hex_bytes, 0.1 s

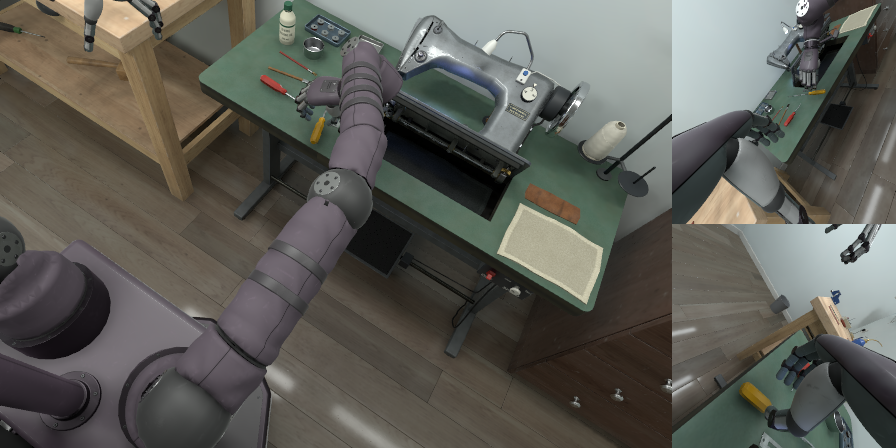R 69 813 758, 1 96 28, -97 -6 25, 39, tips 15 15 139, 21 69 140, 4 69 140, -13 69 136, -27 73 120. L -352 622 743, 0 100 0, -87 0 -49, 114, tips 15 25 137, 21 -109 140, 4 -110 141, -13 -110 136, -28 -109 119. Camera 1646, 12 87 48, 99 -14 0

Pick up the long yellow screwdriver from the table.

82D8068948047FF80EA88800800800800800800800800800800800800800800800800800800800800800000800800800800800800800800800800800800800800800
